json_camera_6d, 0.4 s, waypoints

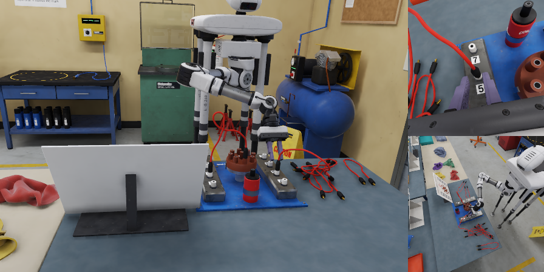R 279 82 1263, 7 93 -36, -99 3 -13, 25. Base. Camera 605, 4 -94 -33
{"arm": {"position": [0.279, 0.082, 1.263], "rotation": [0.114, -0.366, -0.924, -0.991, 0.026, -0.132], "gripper": 0.025}, "base": [0.000, 0.000, 0.000]}

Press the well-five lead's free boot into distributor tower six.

{"arm": {"position": [0.350, 0.057, 1.282], "rotation": [-0.150, -0.046, -0.988, -0.985, -0.076, 0.153], "gripper": 0.032}, "base": [0.000, 0.000, 0.000]}
